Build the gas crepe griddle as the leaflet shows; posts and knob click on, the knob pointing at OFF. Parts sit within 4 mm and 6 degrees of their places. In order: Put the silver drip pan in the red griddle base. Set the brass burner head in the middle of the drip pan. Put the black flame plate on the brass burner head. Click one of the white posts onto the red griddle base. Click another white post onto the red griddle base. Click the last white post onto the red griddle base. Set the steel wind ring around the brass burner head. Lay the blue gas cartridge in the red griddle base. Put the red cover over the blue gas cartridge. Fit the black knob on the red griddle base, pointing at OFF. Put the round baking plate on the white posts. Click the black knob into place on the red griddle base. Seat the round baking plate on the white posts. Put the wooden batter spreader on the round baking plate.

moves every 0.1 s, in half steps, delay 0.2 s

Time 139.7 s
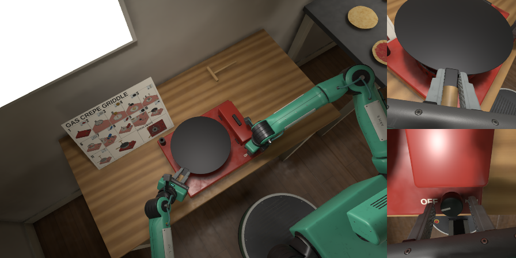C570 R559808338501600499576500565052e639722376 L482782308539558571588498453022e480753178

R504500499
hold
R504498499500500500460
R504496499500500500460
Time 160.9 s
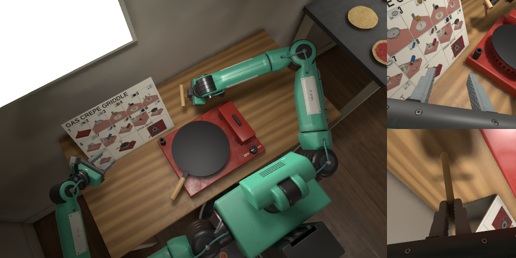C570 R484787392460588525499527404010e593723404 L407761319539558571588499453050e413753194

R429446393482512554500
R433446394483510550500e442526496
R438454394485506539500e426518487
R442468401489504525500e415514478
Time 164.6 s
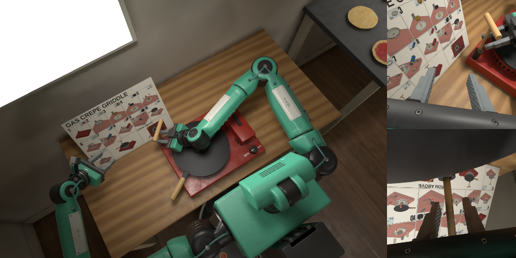C570 R454788348421557524471500404034e562741399 L407761319539558571588499453050e413753194

hold
hold
hold
R504498499
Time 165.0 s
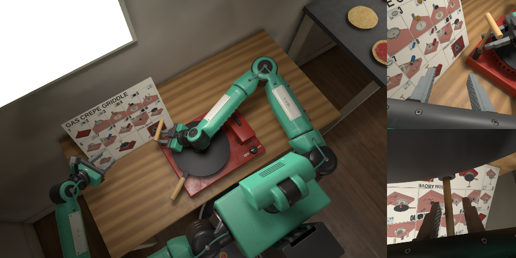C570 R453788349421557524471500404034e562741399 L407761319539558571588499453050e413753194

R504498499500500500466
hold
hold
hold
hold
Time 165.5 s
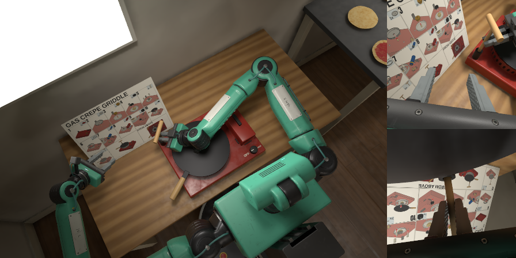C570 R454788348422557524471500404010e562741399 L407761319539558571588499453050e413753194

hold
R504498499500500500510
R504498499500500500503
R504498501500500500514
hold
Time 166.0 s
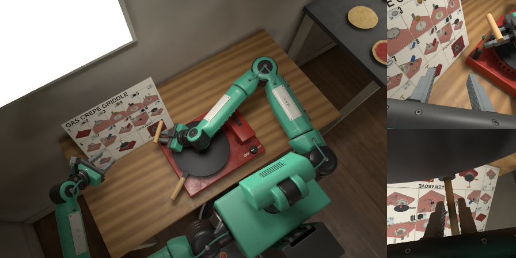C570 R454788348422557524471500404019e562740399 L407761319539558571588499453050e413753194

hold
hold
hold
hold
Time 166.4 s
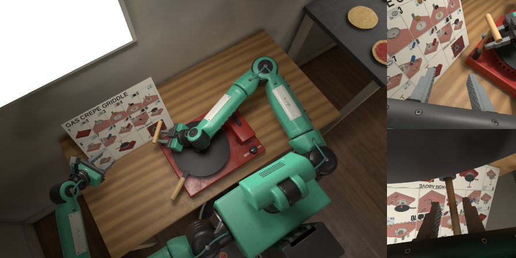C570 R454788349422557524471500404034e563740399 L407761319539558571588499453050e413753194

hold
hold
hold
R519480494
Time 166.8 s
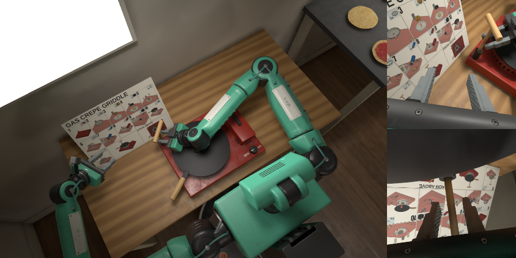C570 R454788349422557524471500404034e563740399 L407761319539558571588499453050e413753194

R538462487
R554448484e529458505
R561438482500500500536
R565432481
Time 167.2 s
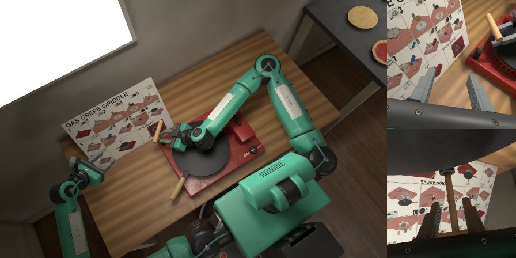C570 R461781347422557524471500404034e567735400 L407761319539558571588499453050e413753194

R566432482
R564432483e542450501
R561434482e544448498
R555442482e537458496
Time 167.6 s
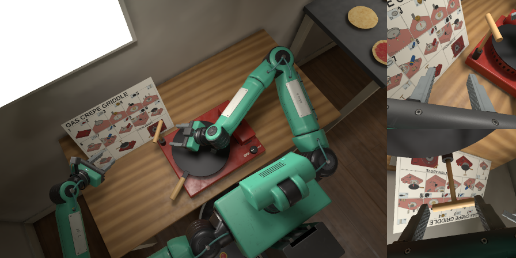C570 R475766343422557524471500404070e576724401 L407761319539558571588499453050e413753194

R544454486e531470498
R525474494e519484500
hold
hold
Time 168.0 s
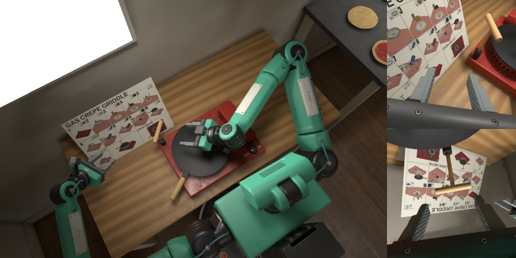C570 R484757340422557524471500404070e583717400 L407761319539558571588499453050e413753194

hold
hold
hold
R504498499
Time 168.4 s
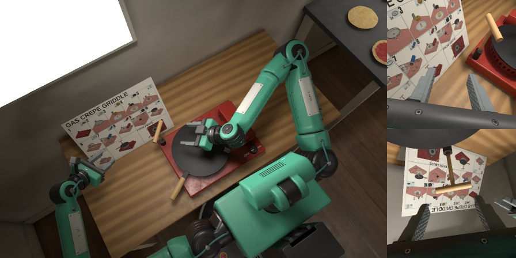C570 R483757340422558524471500404070e583717400 L407761319539558571588499453050e413753194

hold
hold
hold
hold
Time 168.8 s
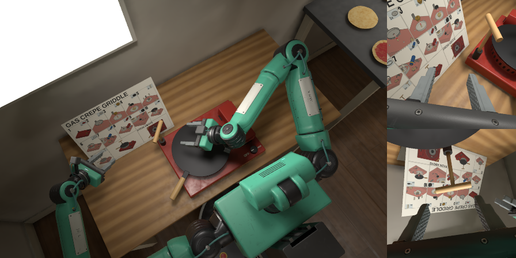C570 R483757340422558524471500404070e583717400 L407761319539558571588499453050e413753194

hold
hold
hold
hold
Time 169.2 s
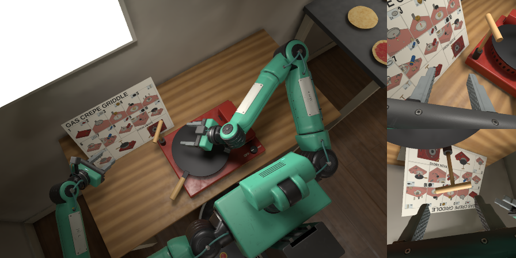C570 R483757340422558524471500404070e583717400 L407761319539558571588499453050e413753194

done
